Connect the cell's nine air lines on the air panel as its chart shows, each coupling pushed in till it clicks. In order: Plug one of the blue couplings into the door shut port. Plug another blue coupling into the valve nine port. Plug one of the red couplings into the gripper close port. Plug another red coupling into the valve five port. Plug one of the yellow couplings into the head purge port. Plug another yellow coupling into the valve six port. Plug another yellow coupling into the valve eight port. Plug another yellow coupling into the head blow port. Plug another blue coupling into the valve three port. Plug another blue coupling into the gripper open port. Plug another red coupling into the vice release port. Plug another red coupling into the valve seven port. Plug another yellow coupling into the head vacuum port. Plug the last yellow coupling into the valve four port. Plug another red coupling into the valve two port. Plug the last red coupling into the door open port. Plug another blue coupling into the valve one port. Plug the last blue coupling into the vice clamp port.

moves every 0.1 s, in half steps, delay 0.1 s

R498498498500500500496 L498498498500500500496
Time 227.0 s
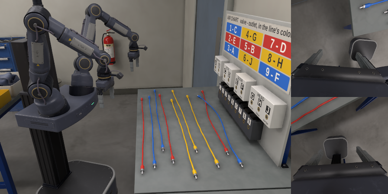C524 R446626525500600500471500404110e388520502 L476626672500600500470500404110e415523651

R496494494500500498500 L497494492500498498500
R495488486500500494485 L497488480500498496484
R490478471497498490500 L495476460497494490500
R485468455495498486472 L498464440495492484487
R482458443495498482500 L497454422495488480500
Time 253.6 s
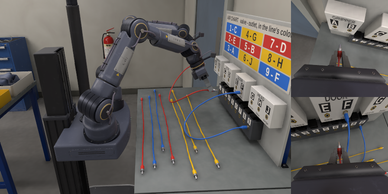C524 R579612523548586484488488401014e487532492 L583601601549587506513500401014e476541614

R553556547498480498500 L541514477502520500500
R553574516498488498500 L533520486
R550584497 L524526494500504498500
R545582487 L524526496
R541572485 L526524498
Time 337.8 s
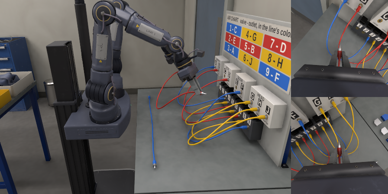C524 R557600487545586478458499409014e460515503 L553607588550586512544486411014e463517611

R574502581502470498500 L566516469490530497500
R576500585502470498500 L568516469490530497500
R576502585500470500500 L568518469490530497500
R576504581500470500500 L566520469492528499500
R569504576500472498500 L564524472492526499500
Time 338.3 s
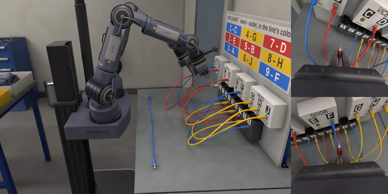C524 R578601510549587492484500401014e476520509 L572612580553584490518478404014e479523612

R558510560502478498500 L562536470492522499500
R545516541502486500500 L560554472494516498500
R533522520500492500500 L554572470
R524526506 L548580473
R524526498 L543576477
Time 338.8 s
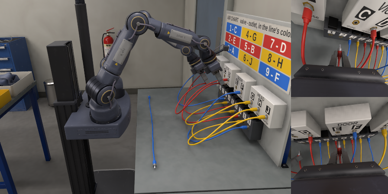C524 R592605524550587501501500400014e489528513 L589625573550583477501472404014e497535614

R524522498 L537566479
R522516501 L525546486
R516508501 L515526491
L506508498
hold
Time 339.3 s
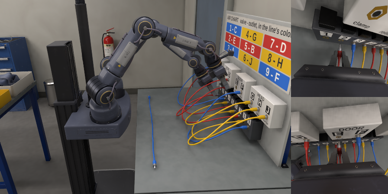C524 R599610524550587501501500400014e495532514 L598640569550583477502472404014e509546609

hold
hold
hold
R498498498 L498500498
hold
R498498498 L498498498
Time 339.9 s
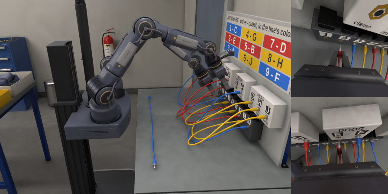C524 R599610524550587501501500400014e496533514 L598640569550583477502472404014e509547608

hold
hold
R510500499500500498500 L508498499500502498500
R520500501500500496500 L518496497500502496500
R522500501 L522498499
R518498501 L518498499
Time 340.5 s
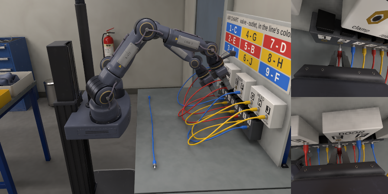C524 R602610524551586500501500400014e497534514 L601640568551582476500472404014e510548608

R516498501 L518496501
R520496499500500498500 L520496501
R526496498 L526496500
R524496498 L524496500
R524496498 L524494500
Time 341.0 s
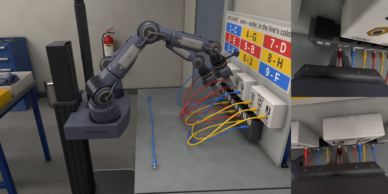C524 R605610524550587501502500400014e501537514 L604640568550583476500473404014e513552609

R520496499 L520494501500500494500
R504496498 L506496500
R498498498 L498498498
R496498498 L496498498
hold
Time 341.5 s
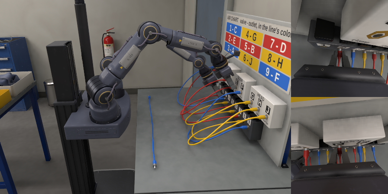C524 R606610524551586501502500400014e501537514 L605640568551583476500473404014e513552609

hold
R498498498500500498510 L498496500500500500510
hold
hold
hold
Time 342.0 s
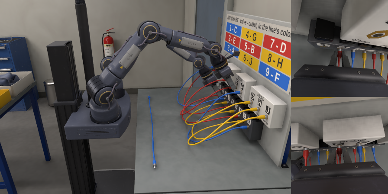C524 R606610524552586501502500400024e501537514 L605640568551583476500473404014e513551609

hold
hold
R496496500 L496498500
R490486501 L490486503
R482470499 L480470507
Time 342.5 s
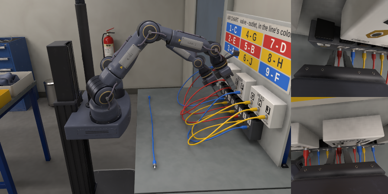C524 R605610524552586501502500400024e500536514 L605640568551583476500473404024e512551609

R468450498 L465446514
R454438495500502500500 L453428519
R443446486500508500500 L443418524500498500500
R438466472500516500500 L438420528500496500500
R435494456500524502500e448472505 L432438531502488500500
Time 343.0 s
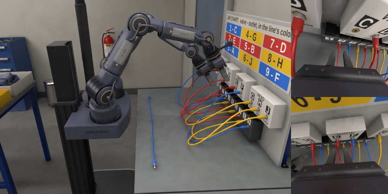C524 R595598522552585499498500400024e490528512 L594623573552582477501472404024e501539613

R430514445500530502500 L426458531504480502500
R428530437500534500500 L418480532506472502500
R425536433500536500500 L410494536506466502500
R423538431500536502500 L406502536506462502500
R425538433500536502500 L406502536506462504500
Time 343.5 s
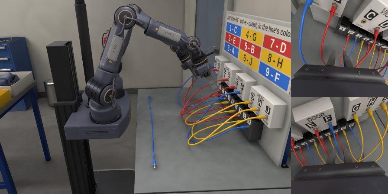C524 R576604506549586484469500405024e477522513 L572616582555583492523476406024e481524610

R425538433500536500500 L406502536506462504500e436472468
R423540433500538500500 L404504539508460503500e436478476
R423538433500538502500 L402504539508460503500e439482482
R423538433500538502500 L404502539506460506500e443486492
R423538435498536500500 L404502537506462506500
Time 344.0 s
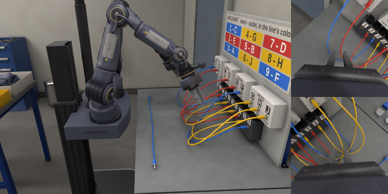C524 R557614488541586470439501421024e469520518 L547617592551585516555482418024e463516602

R423538435498536500500 L404502537506462506500
R421538433500536502500 L400502537506460506500
R423538433500536502500 L402502537504460506500
R423538435500536500500 L402502535504462506500
R424538437500538500500 L404504535504462506500
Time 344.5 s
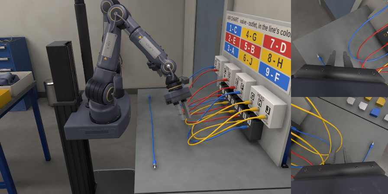C524 R537625470528586458417500445024e470521523 L522618601538586534580488442024e450514607

R421538435500538500500 L410512532505462508500
R423538435500536500500 L426524527505462508500
R421538435500536500500 L447546518505464508500
R421540435500536502500 L469568510502466506500
R428542439500534500500 L484582503500466506500
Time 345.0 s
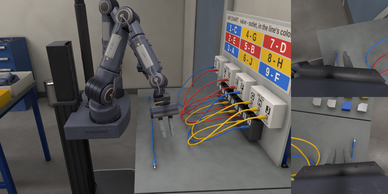C524 R517635453512586451403500476024e479524523 L503626608519586547596494471024e447514608

R434544446500530500500 L492584501500468506500
R447548459500524500500 L494584500500470506500
R462550472500518500500 L494578500498472504500
R481540487 L494558500498478502500
R492528497500502500500 L494536500498486502500
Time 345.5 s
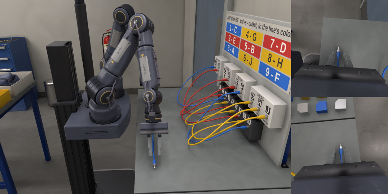C524 R504648441501586450400500499024e494531513 L501647608501586551600499499024e470523576

R496516500 L496518500
hold
hold
hold
hold
